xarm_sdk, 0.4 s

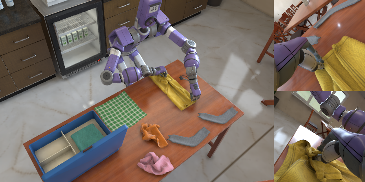R 395 7 38, 8 43 -90, 16 89 43, 0, tips 14 37 125, 21 52 126, 4 51 126, -13 47 121. L 712 25 26, 3 -1 -100, -97 24 -3, 0, tips 14 -39 125, 21 -51 126, 5 -45 125, -13 -47 122. Base. Camera 1343 -1045 1486, -49 41 -77, 61 79 3
right.set_servo_cartesian([394.9, 6.6, 37.6, 154.2, 0.4, 169.7])
right.set_gripper_position(1)
right.move_thumb(14.3, 36.6, 125.2)
right.move_index(20.6, 52.3, 126.2)
right.move_middle(4.1, 51.2, 126.0)
right.move_ring(-13.0, 47.0, 121.3)
left.set_servo_cartesian([711.6, 25.3, 26.2, -178.1, -0.1, -104.0])
left.set_gripper_position(0)
left.move_thumb(14.3, -38.6, 125.1)
left.move_index(20.7, -50.7, 125.7)
left.move_middle(4.6, -44.9, 124.5)
left.move_ring(-12.6, -47.4, 121.8)
base.move(0.0, 0.0, 0.0)

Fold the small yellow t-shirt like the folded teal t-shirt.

right.set_servo_cartesian([393.3, -1.1, 31.5, 154.3, 0.3, 169.8])
right.set_gripper_position(0)
right.move_thumb(16.6, 52.9, 119.8)
right.move_index(19.8, 42.0, 123.0)
right.move_middle(4.5, 45.7, 123.3)
right.move_ring(-12.9, 46.8, 121.1)
left.set_servo_cartesian([711.6, 25.2, 22.9, -178.1, -0.1, -103.9])
left.move_thumb(16.0, -53.9, 119.8)
left.move_index(19.8, -39.8, 121.8)
left.move_middle(4.7, -42.8, 123.4)
